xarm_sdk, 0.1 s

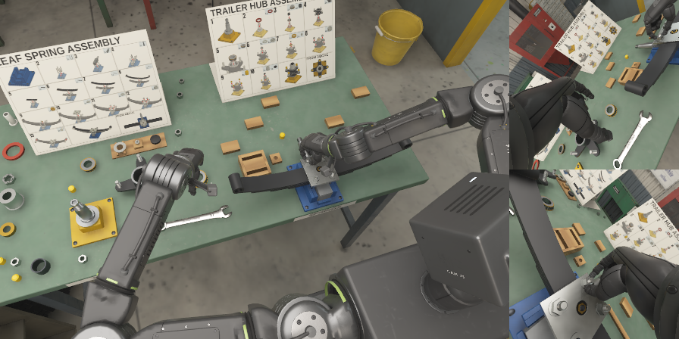R 483 -1 113, 0 -1 -100, 91 42 0, 5, tips 11 27 104, 14 52 105, 6 37 62, -9 35 55, -18 33 50. L 452 310 233, 0 0 -100, -90 43 0, 45, tips 13 0 104, 13 -79 106, 6 -37 62, -8 -34 55, -18 -33 50. Base. Camera 41 323 988, 45 -17 -88, -30 -95 3
right.set_servo_cartesian([482.6, -1.3, 113.1, -179.8, 0.3, 114.9])
right.set_gripper_position(51)
right.move_thumb(11.0, 26.9, 103.9)
right.move_index(13.7, 52.1, 105.4)
right.move_middle(5.5, 36.7, 61.9)
right.move_ring(-8.7, 35.1, 55.1)
right.move_little(-18.4, 33.5, 50.0)
left.set_servo_cartesian([452.4, 310.5, 233.2, 179.9, -0.3, -115.3])
left.set_gripper_position(475)
left.move_thumb(12.8, 0.0, 104.4)
left.move_index(12.7, -78.7, 105.5)
left.move_middle(5.6, -36.5, 62.0)
left.move_ring(-8.0, -33.6, 55.1)
left.move_little(-17.7, -33.2, 49.7)
base.move(0.0, 0.0, 0.0)

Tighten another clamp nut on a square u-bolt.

right.set_servo_cartesian([482.4, -1.3, 113.2, -179.8, 0.3, 114.9])
right.set_gripper_position(57)
right.move_thumb(14.0, 24.5, 103.9)
right.move_index(12.8, 54.5, 105.4)
right.move_middle(5.5, 36.7, 61.1)
right.move_ring(-8.7, 35.1, 55.3)
right.move_little(-18.1, 33.5, 49.6)
left.set_servo_cartesian([452.3, 310.5, 233.3, 179.9, -0.3, -115.3])
left.set_gripper_position(472)
left.move_thumb(12.8, -0.1, 104.4)
left.move_index(12.7, -78.9, 105.5)
left.move_middle(5.6, -36.4, 61.3)
left.move_ring(-8.1, -33.6, 54.4)
left.move_little(-17.5, -33.2, 49.8)
base.move(0.0, 0.1, 0.0)
